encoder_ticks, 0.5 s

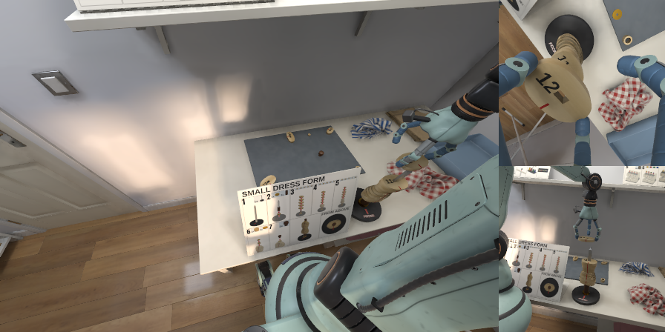R joints 58 3 107 11 64 -3, 241 -334 344, 7 0 -100, 52 -86 4, 88, tips 0 -55 146, 40 23 147, -47 28 147. Torso joints 285. Base. Camera 42 194 725, 55 -13 -82, -22 -97 0
2704,2079,3264,2168,2780,2015,88,0,-55,146,40,23,147,-47,28,147,285,0,0,2048

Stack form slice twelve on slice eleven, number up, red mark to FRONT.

2770,2090,3259,2168,2780,2049,73,0,-49,146,41,24,147,-41,21,147,285,0,0,2048
